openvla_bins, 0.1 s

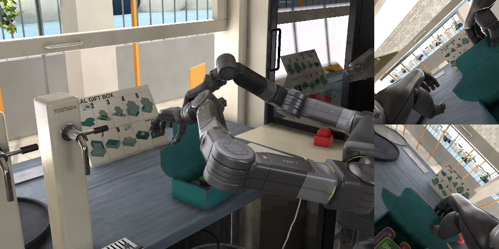R 28 -29 1569, -4 93 35, -86 -21 47, 27, tips 15 27 125, 21 69 125, 4 68 125, -12 68 122, -28 71 109. L -61 37 1385, -30 78 55, 69 58 -45, 41, tips 15 -18 124, 21 -75 125, 4 -75 125, -13 -75 122, -28 -78 109. Base. Camera 729, -2 -95 -31

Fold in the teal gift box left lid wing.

128 128 128 128 128 128 51 128 130 128 128 127 128 128 126 128 128 127 128 128 126 128 128 128 128 128 128 128 109 128 128 128 128 128 128 128 128 128 128 128 128 128 128 128 128 128 128
